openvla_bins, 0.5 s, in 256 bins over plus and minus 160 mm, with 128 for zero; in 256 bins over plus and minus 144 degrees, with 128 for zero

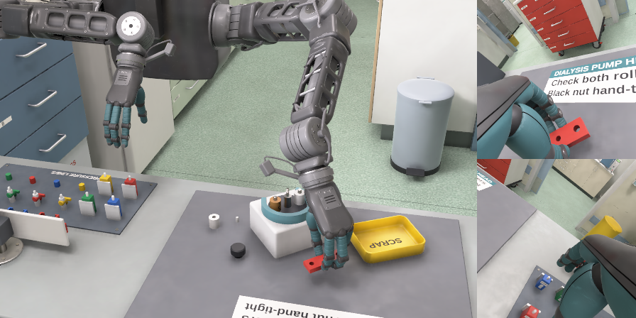R -238 -66 1271, 3 86 50, -27 49 -83, 96, tips 15 -12 123, 21 106 124, 4 106 125, -13 107 122. L 160 183 1045, 4 86 51, -41 -45 79, 21, tips 14 -28 124, 24 -63 126, 6 -64 125, -10 -43 56. Camera 753, -3 -86 -50

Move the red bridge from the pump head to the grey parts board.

128 128 128 128 128 128 255 128 128 128 128 128 128 128 128 128 128 128 128 129 150 139 128 128 128 15 129 128 128 128 128 128 128 128 128 128 128 128
